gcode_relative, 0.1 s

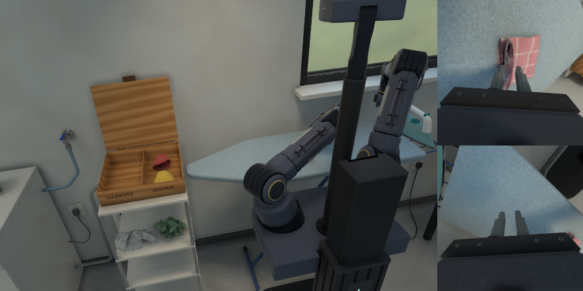R 421 -478 1041, 0 0 -100, -65 76 0, 20. L 452 -152 913, 8 56 -83, 11 82 56, 22. Base. Camera -699 456 1745, 84 -13 -53, -19 -98 -7

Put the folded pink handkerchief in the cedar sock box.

T2 G91 G1 X-0.9 Y-5.8 Z0.6 A-0.7 B0.3 C0.0 S22.0
